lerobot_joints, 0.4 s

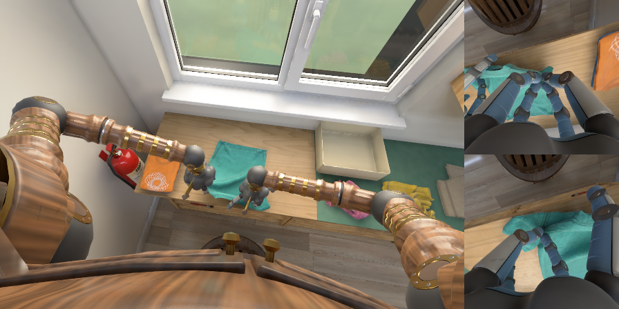R joints 45 43 -125 101 35 -76 50, 403 -39 886, -1 0 -100, 87 50 -1, 0, tips 0 -9 181, 116 0 177, 0 9 180, -116 0 177. L joints 53 70 -138 119 45 -64 26, 406 195 974, 0 0 -100, -50 87 0, 4, tips 0 12 179, 11 -3 179, 1 -11 179, -14 0 179. Torso joints 669. Base. Camera 101 11 1895, 46 7 -88, 15 -99 0
{"right_j1.pos": 45.2, "right_j2.pos": 42.8, "right_j3.pos": -125.5, "right_j4.pos": 101.4, "right_j5.pos": 34.8, "right_j6.pos": -76.2, "right_j7.pos": 49.7, "right_grip.pos": 0, "right_thumb_x.pos": 0.0, "right_thumb_y.pos": -8.6, "right_thumb_z.pos": 180.8, "right_index_x.pos": 115.9, "right_index_y.pos": 0.4, "right_index_z.pos": 176.9, "right_middle_x.pos": -0.2, "right_middle_y.pos": 9.3, "right_middle_z.pos": 179.8, "right_ring_x.pos": -115.8, "right_ring_y.pos": 0.0, "right_ring_z.pos": 176.9, "left_j1.pos": 52.6, "left_j2.pos": 70.1, "left_j3.pos": -137.7, "left_j4.pos": 119.3, "left_j5.pos": 44.8, "left_j6.pos": -63.8, "left_j7.pos": 26.5, "left_grip.pos": 2, "left_thumb_x.pos": 0.0, "left_thumb_y.pos": 12.0, "left_thumb_z.pos": 179.5, "left_index_x.pos": 11.5, "left_index_y.pos": -3.3, "left_index_z.pos": 178.7, "left_middle_x.pos": 1.2, "left_middle_y.pos": -11.2, "left_middle_z.pos": 179.3, "left_ring_x.pos": -13.5, "left_ring_y.pos": 0.4, "left_ring_z.pos": 179.1, "t1.pos": 669.4, "forward.pos": 0.0, "left.pos": 0.0, "turn_left.pos": 0.0}

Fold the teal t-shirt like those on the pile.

{"right_j1.pos": 44.1, "right_j2.pos": 41.7, "right_j3.pos": -125.0, "right_j4.pos": 99.9, "right_j5.pos": 34.2, "right_j6.pos": -75.8, "right_j7.pos": 49.8, "right_grip.pos": 0, "right_thumb_x.pos": 0.0, "right_thumb_y.pos": 22.8, "right_thumb_z.pos": 158.9, "right_index_x.pos": 116.7, "right_index_y.pos": 0.4, "right_index_z.pos": 176.5, "right_middle_x.pos": -0.2, "right_middle_y.pos": -30.7, "right_middle_z.pos": 148.7, "right_ring_x.pos": -116.5, "right_ring_y.pos": 0.0, "right_ring_z.pos": 176.6, "left_j1.pos": 53.1, "left_j2.pos": 70.4, "left_j3.pos": -138.1, "left_j4.pos": 119.3, "left_j5.pos": 44.7, "left_j6.pos": -63.3, "left_j7.pos": 26.0, "left_grip.pos": 0, "left_thumb_x.pos": 0.0, "left_thumb_y.pos": -16.0, "left_thumb_z.pos": 160.1, "left_index_x.pos": -25.3, "left_index_y.pos": -0.3, "left_index_z.pos": 150.2, "left_middle_x.pos": 0.0, "left_middle_y.pos": 26.9, "left_middle_z.pos": 149.3, "left_ring_x.pos": 24.2, "left_ring_y.pos": 0.5, "left_ring_z.pos": 150.8, "t1.pos": 669.4, "forward.pos": 0.0, "left.pos": 0.1, "turn_left.pos": 0.0}
